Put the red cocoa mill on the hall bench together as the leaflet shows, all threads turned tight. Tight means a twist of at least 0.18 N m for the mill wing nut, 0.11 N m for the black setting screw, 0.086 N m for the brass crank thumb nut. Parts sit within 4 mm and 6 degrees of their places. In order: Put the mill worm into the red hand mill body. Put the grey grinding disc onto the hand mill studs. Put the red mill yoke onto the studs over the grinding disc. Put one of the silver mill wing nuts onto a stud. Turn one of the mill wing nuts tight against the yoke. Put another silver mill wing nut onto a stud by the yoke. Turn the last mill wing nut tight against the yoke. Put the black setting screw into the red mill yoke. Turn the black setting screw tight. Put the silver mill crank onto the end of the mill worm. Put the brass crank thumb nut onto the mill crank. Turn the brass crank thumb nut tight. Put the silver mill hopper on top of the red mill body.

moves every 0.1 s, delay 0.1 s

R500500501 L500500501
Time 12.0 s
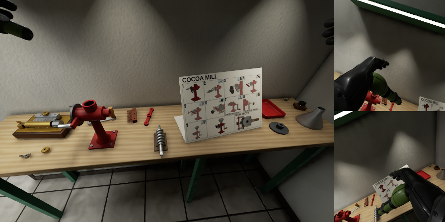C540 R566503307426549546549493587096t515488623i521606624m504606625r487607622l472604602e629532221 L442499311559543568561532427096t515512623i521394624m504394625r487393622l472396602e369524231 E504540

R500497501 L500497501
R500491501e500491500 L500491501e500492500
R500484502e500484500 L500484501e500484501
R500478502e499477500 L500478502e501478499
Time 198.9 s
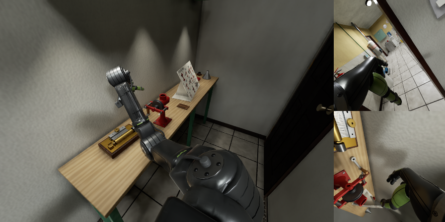C534 R459570416556549567418522552053t515510625i523578625m506578625r490540566l479539560e486593336 L346562221459588524576547455072t515513623i515394624m506457574r490460566l478461559e404578141 E440534

R498477510499507519500i501500500m501500500r500500501
R499484508499505514500t500502500i500501500m500501500l500499501
R500491504500503508500
Ri500501500
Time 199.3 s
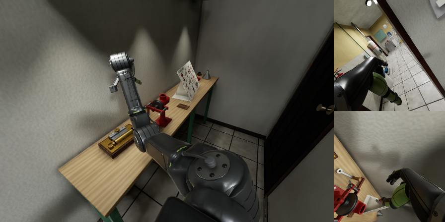C534 R457561420546566560421500561047t515515625i524577625m506577625r490540566l479539559e481584338 L346562221459588523576547455072t515513623i515394624m506457574r490460566l478461559e404578141 E440534

hold
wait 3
R502498499
hold
hold
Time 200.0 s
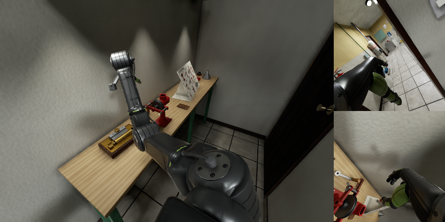C534 R457560420545567560421498562047t516516625i524578625m506578625r490540566l479539560e481584338 L346562221459588523576547455072t515513623i515394624m506457574r490460566l478461559e404578141 E440534

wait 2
B500498500
B500494500
B501490500
B501487500
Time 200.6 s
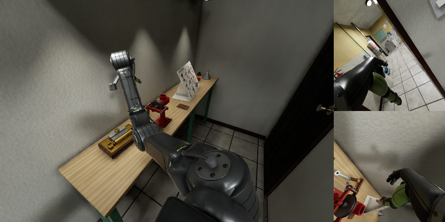C534 R458560420545566560421498562047t516516625i524578625m506578625r490540566l479539560e481584339 L347563221460588524576547455072t515513623i515394624m506457574r490460566l478461559e404578141 E440534

B501484499
B501480499
B501477500
B501474500
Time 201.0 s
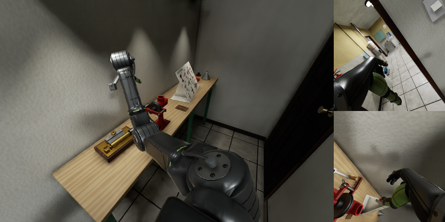C534 R458560420545567560421498562047t516516625i524578625m506578625r490540566l479539560e481584338 L347562221460588524576547455072t515513623i515394624m506457574r490460566l478461559e404578141 E440534

B501471499
B501467499
B502464499
B502461499
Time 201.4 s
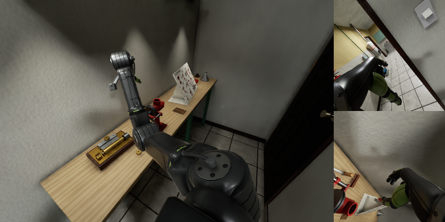C534 R458560420545566560421498562047t516516625i524578625m506578625r490540566l479539560e481584338 L346562221460588524576547455072t515513623i515394624m506457574r490460566l478461559e404578141 E440534

B502458499
B502455500
B502453500
B502451499
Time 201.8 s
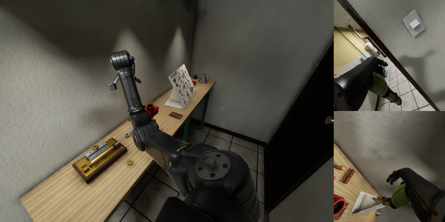C534 R457560420545567560421498562047t516516625i524578625m506578625r490540566l479539560e481584338 L346562221460588524576547455072t515513623i515394624m506457574r490460566l478461559e404578141 E440534

B503448498
B503445499
B503443499
B503441499
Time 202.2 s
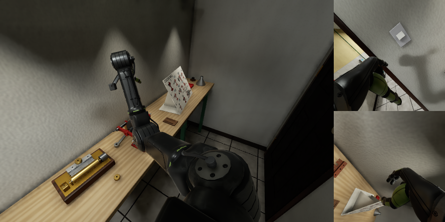C534 R457560420545567560421498562047t516516625i524578625m506578625r490540566l479539560e481584338 L346562221460588524576547455072t515513623i515394624m506457574r490460566l478461559e404578141 E440534

B503440498
B502438499
B502436499
B503435499
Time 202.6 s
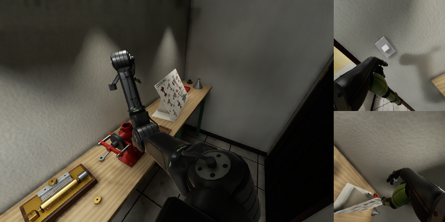C534 R458560420545567560421498562047t516516625i524578625m506578625r490540566l479539560e483584341 L347562221460588524576547455072t515513623i515394624m506457574r490460566l478461559e406578144 E440534

B504434498
B503433498
B503432499
B503431499
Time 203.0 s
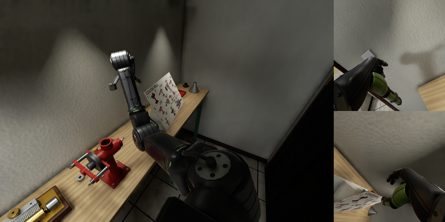C534 R457560420545567560421498562047t516516625i524578625m506578625r490540566l479539560e481584338 L346562221460588524576547455072t515513623i515394624m506457574r490460566l478461559e404578141 E440534

B504431499
B503430498
B503431498
B503430499
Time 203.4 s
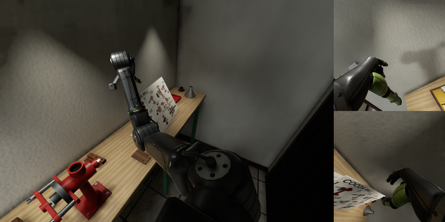C534 R457560420545567560421498562047t516516625i524578625m506578625r490540566l479539560e480584338 L346562221459588524576547455072t515513623i515394624m506457574r490460566l478461559e404578141 E440534

B504430499
B503431499
B503432498
B503432499
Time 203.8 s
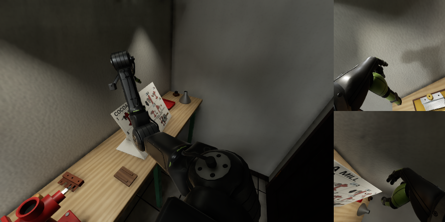C534 R457561420545567560421498562047t516516625i524578625m506578625r490540566l479539560e482584341 L346562221460588523576547455072t515513623i515394624m506457574r490460566l478461559e405578144 E440534

B503433499
B503434499
B503435498
B503437498
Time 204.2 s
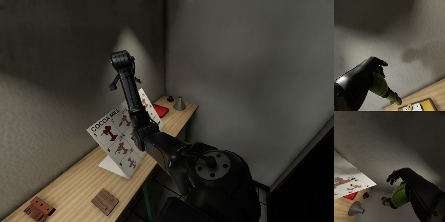C534 R457560420545567560421498562047t516516625i524578625m506578625r490540566l479539560e482584341 L346562221459588523576547455072t515513623i515394624m506457574r490460566l478461559e405578144 E440534

B503438499
B503440499
B503442499
B503444499
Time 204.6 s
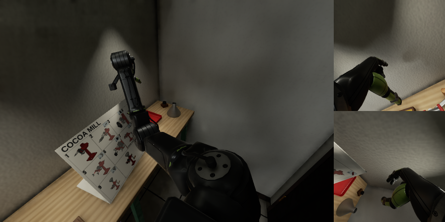C534 R457561420545567560421498562047t516516625i524578625m506578625r490540566l479539560e480584338 L346562221459588523576547455072t515513623i515394624m506457574r490460566l478461559e404578140 E440534

B503446499
B502448499
B502451499
B502453499
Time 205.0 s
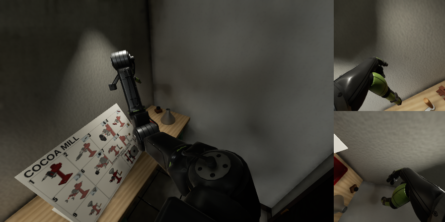C534 R457561420545567559421498562047t516516625i524578625m506578625r490540566l479539560e481584338 L346562221459588523576547455072t515513623i515394624m506457574r490460566l478461559e404578140 E440534

B502456499
B502459499
B502462499
B502465499
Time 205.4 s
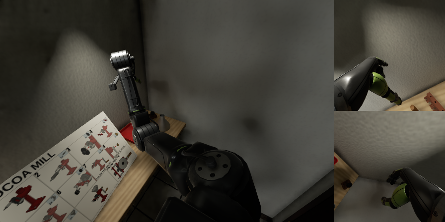C534 R457561420545567559421498562047t516516625i524578625m506578625r490540566l479539560e480584338 L346562221459588523576547455072t515513623i515394624m506457574r490460566l478461559e403577140 E440534

B502468500
B501472500
B501475499
B501478499
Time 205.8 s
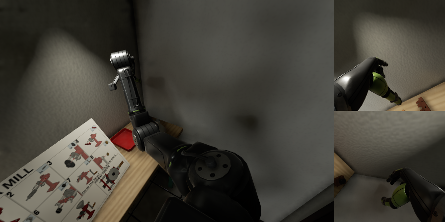C535 R457561420545567559421498562047t516516625i524578625m506578625r490540566l479539560e481584339 L346562221459588523576547455072t515513623i515394624m506457574r490460566l478461559e404577141 E440534

B501481500
B501484500
B501488500
B500492500
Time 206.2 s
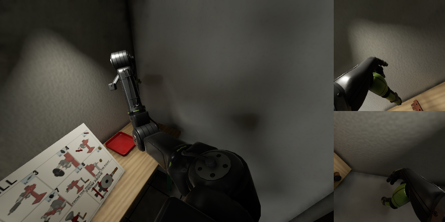C534 R457561420545567559421498562047t516516625i524578625m506578625r490540566l479539560e480584338 L346562221459588523576547455072t515513623i515394624m506457574r490460566l478461559e403578140 E440534

B500495500
hold
hold
R500499499
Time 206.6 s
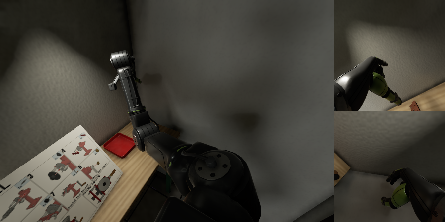C534 R457560420545567560421498562047t516516625i524578625m506578625r490540566l479539560e480584338 L346562221459588523576547455072t515513623i515394624m506457574r490460566l478461559e403578140 E440534

hold
hold
R502511502496502504500
R503525505492505508500
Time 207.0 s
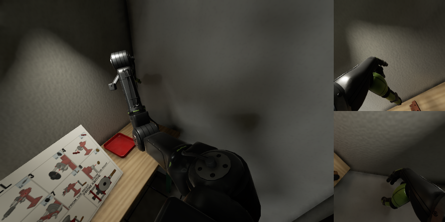C534 R457560420545567560421498562047t516516625i524578625m506578625r490540566l479539560e481584338 L346562221460588523576547455072t515513623i515394624m506457574r490460566l478461559e404578141 E440534

R504537508489507512500
R504544509487508514500
R504547510487508515500
R505547510487508515500
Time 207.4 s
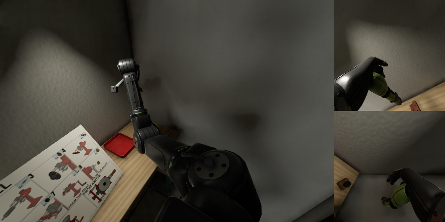C534 R458579423536584541429495571047t515516625i524578625m506578625r490540566l479539560e481588336 L346562221459588524576547455072t515513623i515394624m506457574r490460566l478461559e404578141 E440534

R506547510486508515500
R506548509486509515500
R505547509486509515500
R505547510487508515500
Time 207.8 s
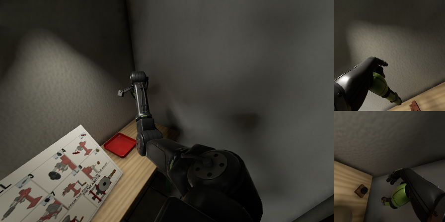C534 R459599426521595521439496579047t515516625i524578625m506578625r490540566l479539560e483590336 L346562221459588524576547455072t515513623i515394624m506457574r490460566l478461559e404578141 E440534

R505548509488507514500
R505547507490506512500
R503537504494504507500
R501525501
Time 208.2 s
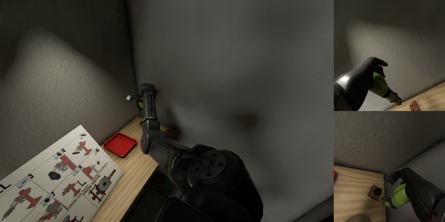C534 R460620429502600502449499586047t515516625i524578625m506578625r490540566l479539560e487591338 L346562221459588524576547455072t515513623i515394624m506457574r490460566l478461559e404578141 E440534

R501512499
hold
hold
hold
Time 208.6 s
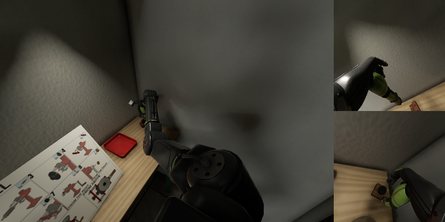C534 R461628430500600500450500586047t515516625i524578625m506578625r490540566l479539560e489593338 L346562221459588523576547455072t515513623i515394624m506457574r490460566l478461559e404578141 E440534

hold
hold
R500498499
hold
R500498499
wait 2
R500510502
R500521505
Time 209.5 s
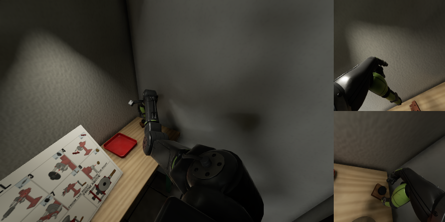C534 R460628430500600500450500586047t515516625i524578625m506578625r490540566l479539560e489593338 L346562221459588523576547455072t515513623i515394624m506457574r490460566l478461559e404578141 E440534

R501526504
R502523502
R501514499
hold
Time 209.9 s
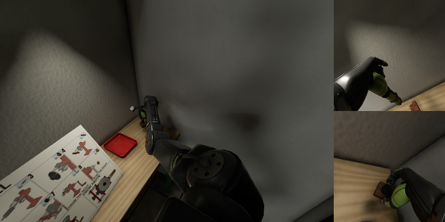C534 R460639431500600500450500586047t515516625i524578625m506578625r490540566l479539560e491594338 L346562221459588523576547455072t515513623i515394624m506457574r490460566l478461559e404578140 E440534

hold
hold
R501499500500501500500t500505500i500495500m500495500
R501500501
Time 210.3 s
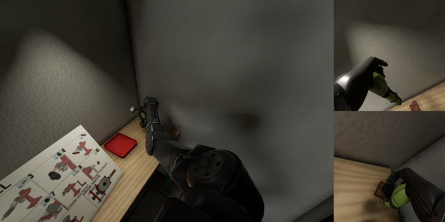C534 R460639431500600500450500586047t515516625i524578625m506578625r490540566l479539560e491594338 L346562221459588523576547455072t515513623i515394624m506457574r490460566l478461559e404578141 E440534

Rt499505500i500495500m500495500
Rt499504500i500495500m500495500
Rt500504500i500495500m500495500
Rt500504500i500495500m500495500
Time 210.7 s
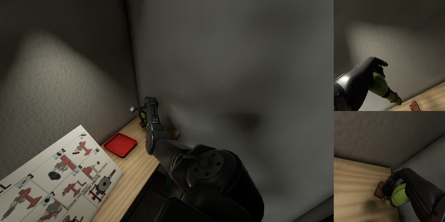C534 R460639432500600500450500587034t515522625i524571625m506571625r490540566l479539560e491594338 L346562221459588523576547455072t515513623i515394624m506457574r490460566l478461559e404578141 E440534

Rt500505500i500495500m500495500
Rt500505500i500495500m500495500
Rt500500499i499500500m500495500
Rt500505498i500498499m500499499
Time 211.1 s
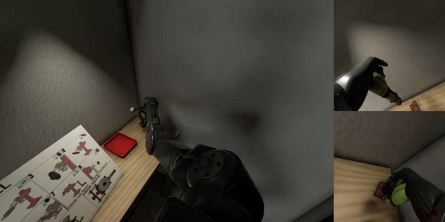C534 R460639432500600500450500587027t515524625i524567626m506565626r490540566l479539560e491594338 L346562221459588523576547455072t515513623i515394624m506457574r490460566l478461559e404578141 E440534

Rt501515496i499494498m500496498r500500497l500501498
Rt502523494i499490497m500493496l501500497
Rt502517496i499491498m500493497r500500497
Rr500500497l501501497
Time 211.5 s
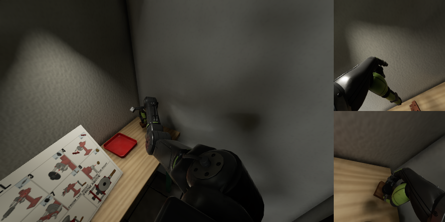C534 R460639432500600500450500587024t515527624i524567625m506565625r490540564l479539557e491594338 L346562221459588523576547455072t515513623i515394624m506457574r490460566l478461559e404578141 E440534

Rr500500497l501500497
Rr500500497
Rr500500497l500500498
hold
Rr500501497l500500498
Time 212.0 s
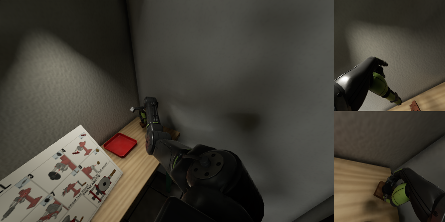C534 R460639432500600500450500587024t515527624i524567625m506565625r491540559l479540554e491594338 L346562221459588523576547455072t515513623i515394624m506457574r490460566l478461559e404578141 E440534

R500498499
R500493499l500501498
R501488499r499501499
R501484499
R501479498501498500500e493495499
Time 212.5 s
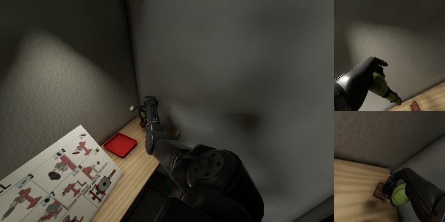C534 R460637431500600500450500587024t515527624i524567625m506565625r491541557l479540552e491593338 L346562221459588523576547455072t515513623i515394624m506457574r490460566l478461559e404578141 E440534

R501468495505493495500r500501499l500501499e491498497
R500458493509487489500
R500458491511484486500t502517496i498490498r500501499
R501462490512482485500t502519495i498489497m500492497r500501499
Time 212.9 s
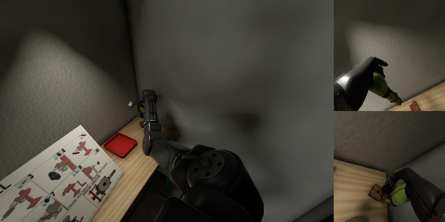C534 R461624430508599508442498581024t515527624i524567625m506565625r490542556l478541551e488593337 L346562221459588523576547455072t515513623i515394624m506457574r490460566l478461559e404578140 E440534

R502465489513481484500t502521494i498488497m500491497
R502466490513482484500t503522493i498487496m500490496
R502466490513482485500
R503466490512482485500
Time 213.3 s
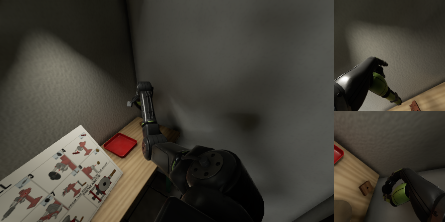C534 R461608427526592531422501562024t515527624i524567626m506565625r490543556l478541551e488596335 L346562221459588523576547455072t515513623i515394624m506457574r490460566l478461559e404578141 E440534

R503467490512482485500
R503467490513481484500
R503467490513481484500e506500504
R503467491512482485500
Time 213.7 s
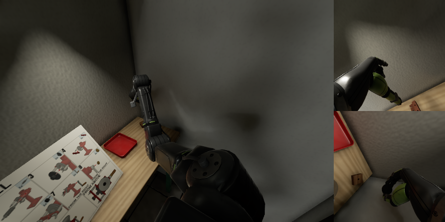C534 R462593424534576556409512539024t515527624i524567626m506565625r490543556l478541551e492597336 L346562221459588523576547455072t515513623i515394624m506457574r490460566l478461559e404578141 E440534

R503466491512482485500
R505467491513482485500
R505468491513482485500
R505469491512483485500
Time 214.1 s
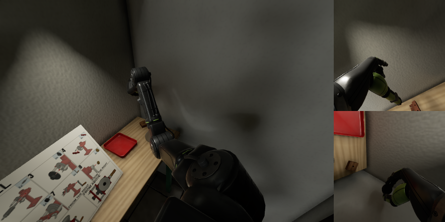C534 R463578421531555578406529516024t515527624i524567626m506565625r490543556l478541551e496596339 L346562221460588523576547455072t515513623i515394624m506457574r490460566l478461559e404577141 E440534

R504475493509486488500
R503482495506490492500
R502490498503495496500
hold
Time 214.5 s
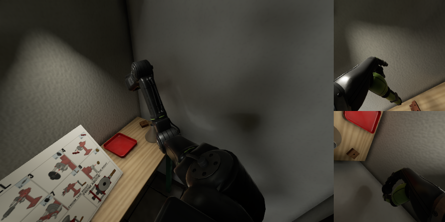C534 R464566419521538590411546501024t515527624i524567626m506565625r490543556l478541551e502593343 L346562221459588523576547455072t515513623i515394624m506457574r490460566l478461559e403578141 E440534

hold
hold
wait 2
B500501500
B500503500
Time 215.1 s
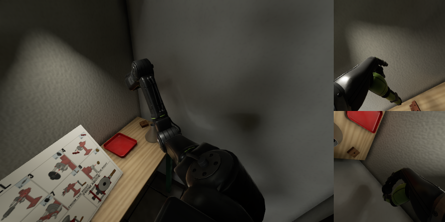C534 R464566419520537590411546501024t515527624i524567626m506565625r490543556l478541551e502593343 L346562221459588523576547455072t515513623i515394624m506457574r490460566l478461559e403578141 E440534

B500506500
B499510500
R500498497501500500500 B499514500
B499518500
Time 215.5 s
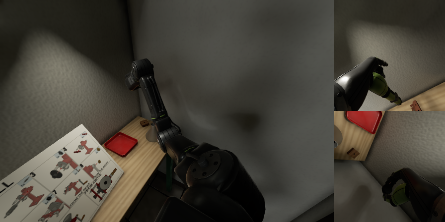C535 R464566419520538590411546501024t515527624i524567626m506565625r490543556l478541551e501593342 L346562221459588523576547455072t515513623i515394624m506457574r490460566l478461559e403577140 E440534

B499521500
B498524500
B498527500
Rt501522493i499487496m499491497 B498530500
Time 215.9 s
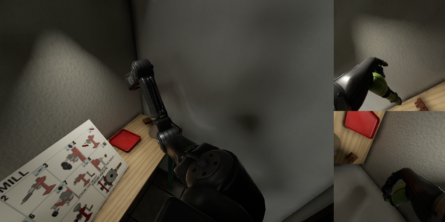C534 R464566418520537591411546501024t515527624i524567626m506565625r490543556l478541551e502593343 L346562221459588523576547455072t515513623i515394624m506457574r490460566l478461559e403577140 E440534

B498533500
B498536500
B498539500
B498542500
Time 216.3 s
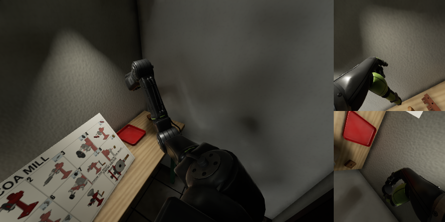C534 R464566419520537591411546501024t514527624i525566625m506565625r490543556l478541551e501593343 L346562221459588523576547455072t515513623i515394624m506457574r490460566l478461559e403577140 E440534

B497545500
B497548500
Rt504522493 B497550500
B497552500
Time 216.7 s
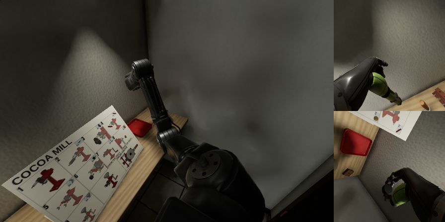C534 R464566418520537591411546501024t514527624i525566625m506565625r490543556l478541551e502593343 L346562221459588523576547455072t515513623i515394624m506457574r490460566l478461559e403577140 E440534

B497554500
B497557500
B496559500
B496561500
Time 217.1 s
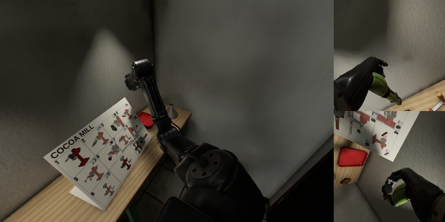C534 R464566419520537591411546501024t515527624i525567625m506565625r490543556l478541551e502593343 L346562221459588523576547455072t515513623i515394624m506457574r490460566l478461559e403577141 E440534

B496562500
B496564500
B496566500
B496566500
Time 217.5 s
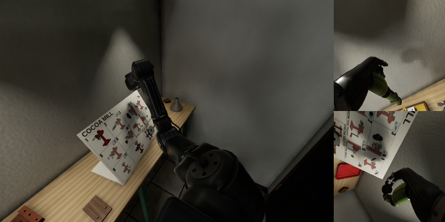C534 R464566419520537591411546501024t515527624i525567625m506565625r490543556l478541551e502593343 L346562221459588523576547455072t515513623i515394624m506457574r490460566l478461559e403577140 E440534

B496567500
B496568500
B496569500
B496569500
